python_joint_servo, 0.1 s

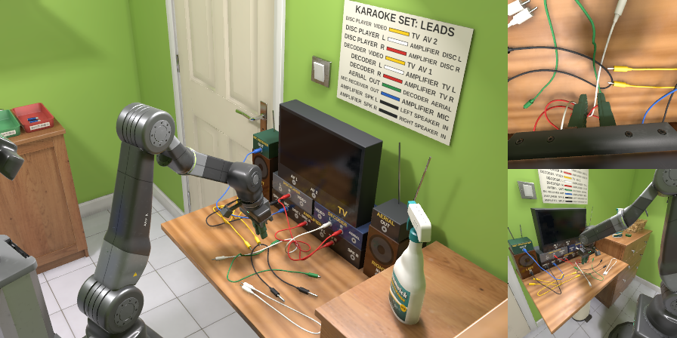R joints -3 30 94 -6 43 22, 563 -57 890, 24 -6 -97, 25 97 0, 15. Torso joints 365. Base. Camera -393 -850 1822, 66 57 -49, 65 -76 -1
arm.servo_j([-0.049, 0.521, 1.638, -0.110, 0.750, 0.379])
arm.gripper.move(0.015)
torso.move(0.365)
base.move(0.000, 0.000, 0.000)

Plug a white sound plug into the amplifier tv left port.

arm.servo_j([-0.076, 0.510, 1.666, -0.102, 0.763, 0.400])
